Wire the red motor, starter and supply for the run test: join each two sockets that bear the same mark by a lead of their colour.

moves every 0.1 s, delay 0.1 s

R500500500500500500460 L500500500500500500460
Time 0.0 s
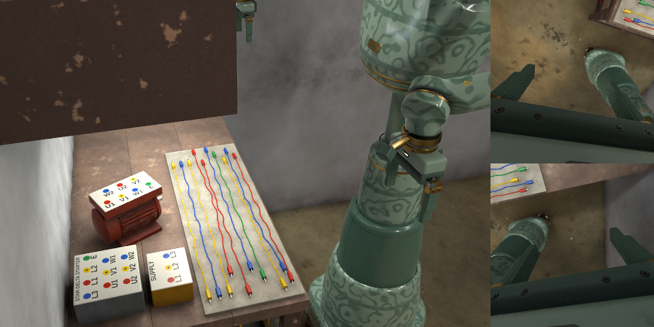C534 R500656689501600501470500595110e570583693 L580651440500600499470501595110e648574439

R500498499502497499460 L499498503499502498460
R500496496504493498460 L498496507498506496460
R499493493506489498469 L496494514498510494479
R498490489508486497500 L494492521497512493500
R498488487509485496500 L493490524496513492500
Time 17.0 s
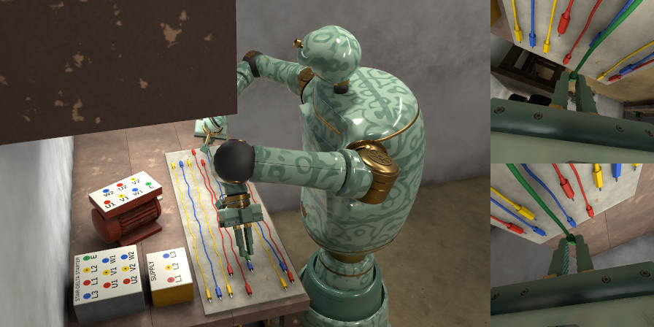C534 R467730629483579559402481497012e510668658 L499732487515580442589515543012e496642463

R486465480487511508500 L468471500509492512500
R486466479487511508500 L467473500509491512500
R485466478486511508500 L466474500510491512500
R485467478486511507500 L465474500510492512500e510495479
R485468477487511507500 L464475500509492512500e508497484
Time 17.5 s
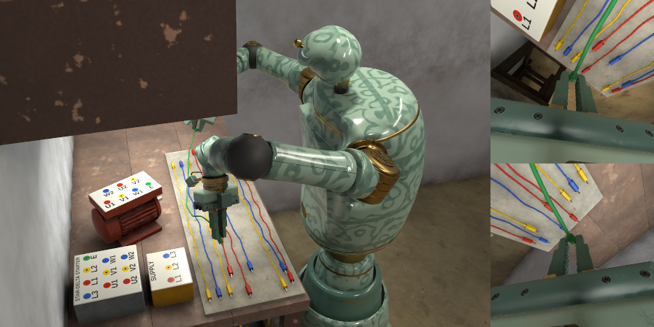C534 R459711618481589541408469524012e507660657 L481716487504592461576523560012e503631450

R484468476487511508500 L464477500509492511500
R483470475486511508500 L463478500509492512500
R483471474486511508500 L463479500510491512500
R483472473487511508500 L462480500510492512500
R482472472487511508500 L460481500509492512500
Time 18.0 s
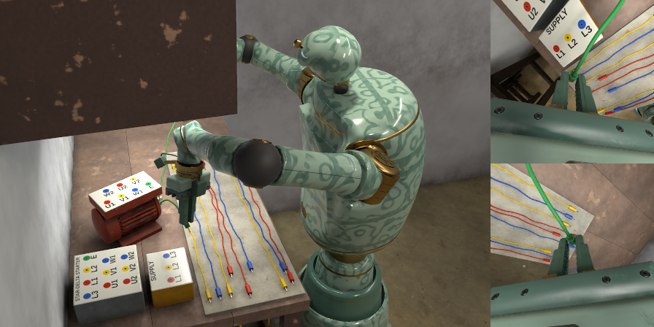C534 R450694604474594522421467552012e503653652 L460703487488597477560525576012e507630443

R481474471486510508500 L460482501509491512500
R481475470486510508500 L459483502510491513500
R481476468486511508500 L458486501510492513500
R481479467486511508500 L458488501510492512500
R480482465486511508500 L457491502510492512500
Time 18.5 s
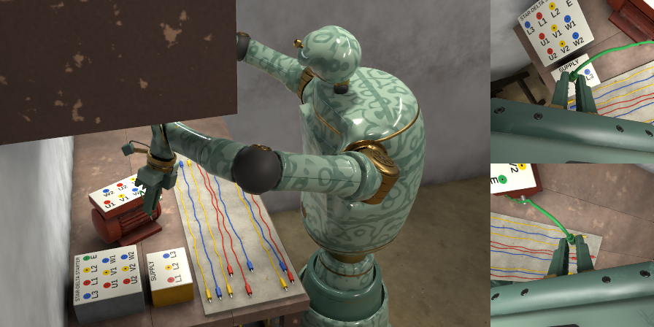C534 R439680588463593504439473574012e496648645 L438694488469595491541521589012e506633442

R480486464486511508500 L456493502510492513500
R481492462487511509500 L455498503510491513500
R482499461487511509500 L456503503509491512500
R485508462486511508500 L457509503509492513500e489518514
R488517464486511508500 L459515504510492513500e490520514
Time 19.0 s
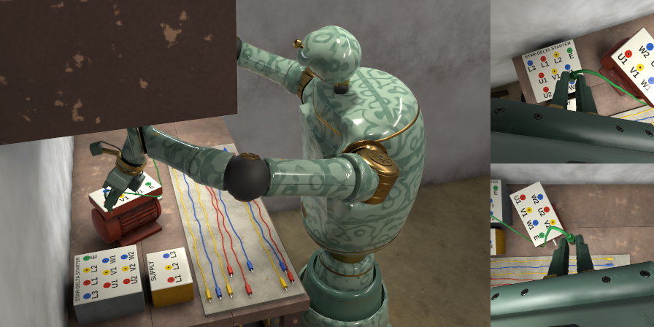C534 R428674567449585491460486591012e488648634 L413692488451587501522511597012e500641447

R493527468489509507500 L465524504508493511500e490524515
R499534473492506506500 L472532503506495508500e490528516
R504539478495504504500 L479539502504497505500e492529516
R507538483 L487541501
R509536488 L496540500
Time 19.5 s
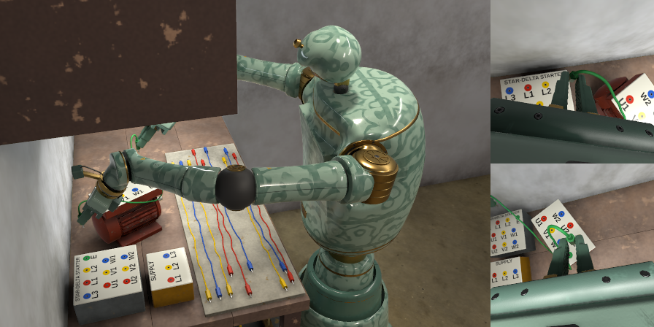C534 R424689551438577484475500597012e484658627 L395706489437577506509500600012e495655456

R510531491 L501535498
R509523494 L504525497
R506514497 L504515497
R504505499 L503507498
R502501500
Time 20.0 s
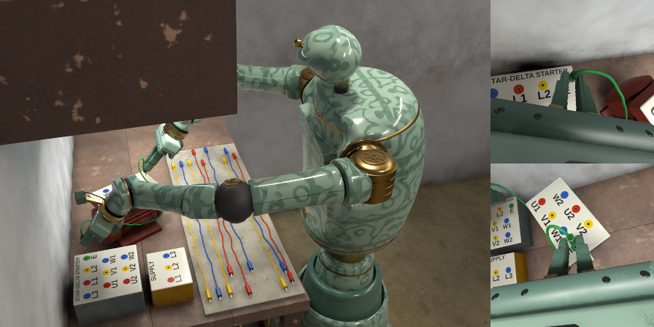C534 R429704546438576484475500597012e483666625 L395722488436577506509500600012e495664457

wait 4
L501499501
hold
hold
hold
R502509500499500500500 L500507497500500501500
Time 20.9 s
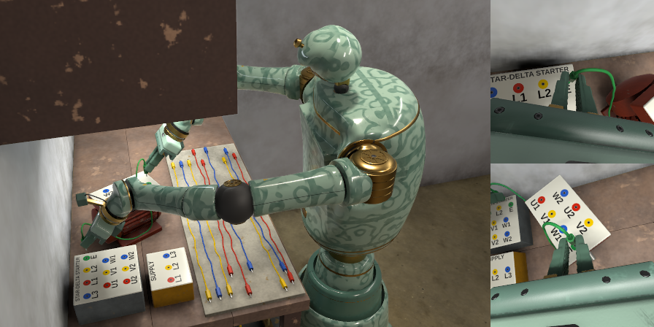C534 R429704546438577484475500597012e483666625 L395723488436577506509500600012e495664457

R503518500 L500514495
R502516500 L500514496
R501510499 L500509498
R501508500 L501508500
R501508500 L500508500
